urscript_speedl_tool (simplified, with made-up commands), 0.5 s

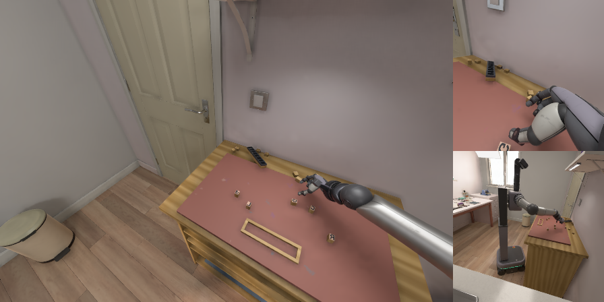R 294 509 384, -51 82 25, 44 0 90, 31, tips 13 9 104, 13 70 106, 5 37 62, -9 34 55. Base. Head 0 40. Camera 1442, 0 64 77, 100 0 0

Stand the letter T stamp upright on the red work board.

speedl(in_tool([-0.027, 0.124, 0.026, -0.39, 0.09, 0.52]), a=5)
rq_move(155)
set_thumb([0.000, 0.000, 0.000])
set_index([0.000, 0.000, 0.000])
set_middle([0.000, 0.000, 0.000])
set_ring([0.000, 0.000, 0.000])
set_base([0.000, 0.000, 0.000])
set_head([0.00, 0.00])
